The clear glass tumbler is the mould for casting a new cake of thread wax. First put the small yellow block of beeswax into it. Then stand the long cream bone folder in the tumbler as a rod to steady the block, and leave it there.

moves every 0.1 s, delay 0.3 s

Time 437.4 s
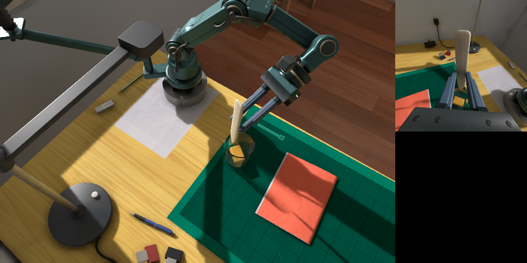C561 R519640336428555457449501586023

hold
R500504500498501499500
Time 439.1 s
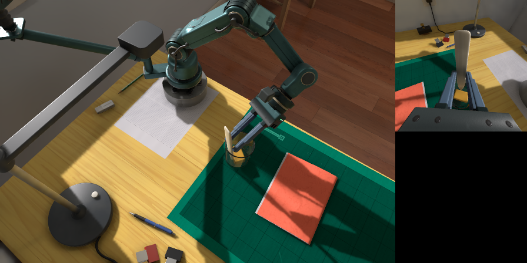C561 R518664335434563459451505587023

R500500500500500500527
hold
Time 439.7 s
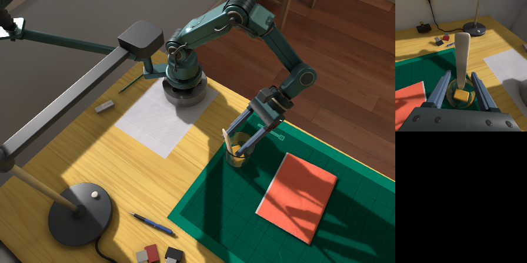C561 R518665335435564460451506587050

R508492505
R515485509
R520478512
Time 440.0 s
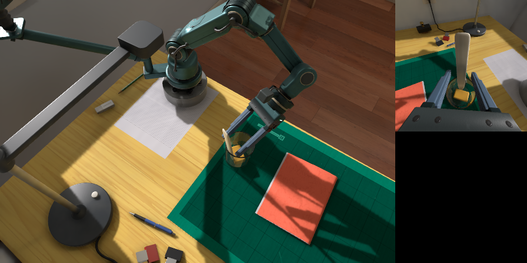C561 R518664335435564460451505587050

R523469513
R523464513
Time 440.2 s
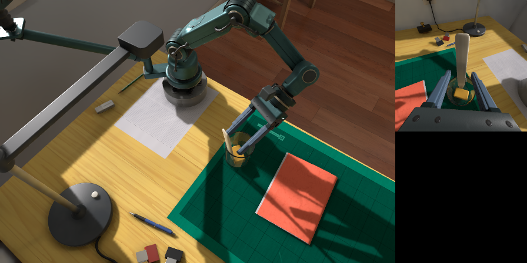C561 R519663336435564460451505587050

R520465511
R515472509
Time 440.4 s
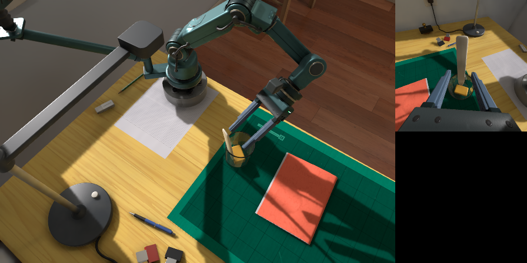C561 R523659338435564459451506587050

R508482505
hold
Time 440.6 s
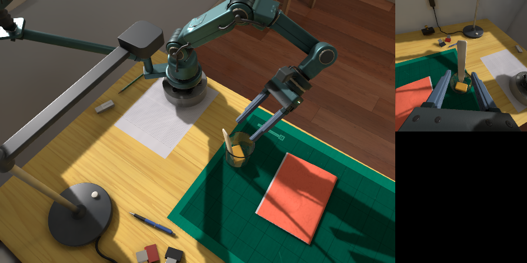C561 R527652341435564459451506587050

hold
R500500500
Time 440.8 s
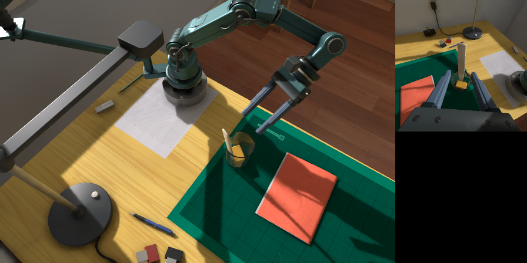C561 R530648342435564460451506587050

hold
hold
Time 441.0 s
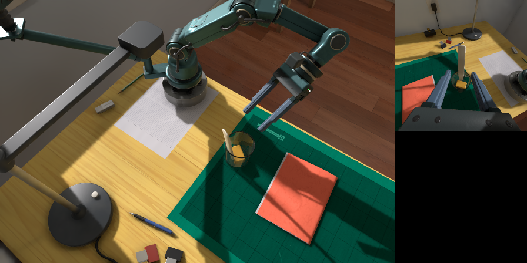C561 R530646342435564460451505587050

hold
hold
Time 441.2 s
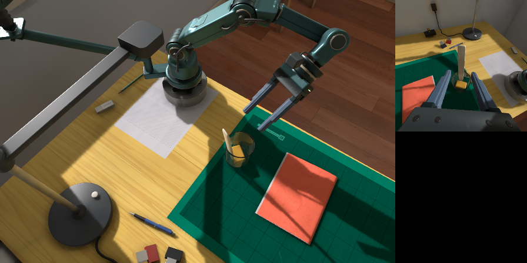C561 R530646342435564460451505587050

hold
hold
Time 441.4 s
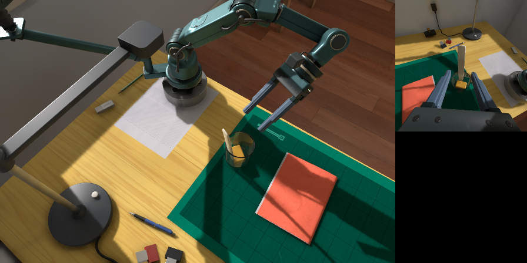C561 R530646343435564460451505587050

hold
hold
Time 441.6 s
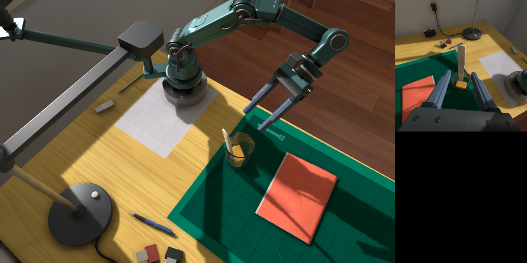C561 R530646343435564460451505587050

done
